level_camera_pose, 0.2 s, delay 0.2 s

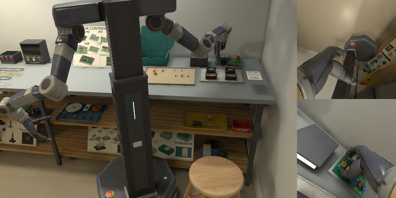R 439 670 1739, 0 100 0, 8 0 100, 43, tips 15 19 125, 24 79 126, 6 75 125, -10 40 66, -22 39 60. L -576 797 1131, 77 38 52, 7 -85 52, 96, tips 15 12 123, 21 -106 124, 4 -106 125, -13 -107 122, -28 -104 102. Base. Camera 1545, -3 50 87, 100 6 0
R610668685500600500508500600043t500500500i500500500m500500500r500500500l500500500 L356699533577538552507415552096t500500500i500500500m500500500r500500500l500500500 B500500500

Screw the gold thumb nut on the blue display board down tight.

R610669685500600500496500600031t500506500i500492500m500494500l501501499
